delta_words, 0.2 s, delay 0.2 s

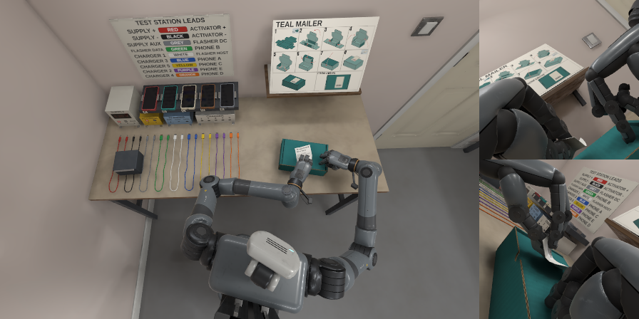R 369 1038 441, -39 88 28, -74 -47 48, 0, tips 23 44 81, 24 48 124, 6 44 75, -13 40 67. L 288 1001 433, 33 61 72, -26 80 -55, 0, tips 16 -41 122, 24 -51 124, 6 -49 124, -13 -47 120. Base. Camera 1940, -3 91 41, 100 3 0

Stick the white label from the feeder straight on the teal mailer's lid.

R down 4 tipaway 0t500500499i500498499m500500500r500500501 L right 2 up 10 away 4 tipaway 1 tipright 1t502495499i500503499m500503498r500500501 B500500500
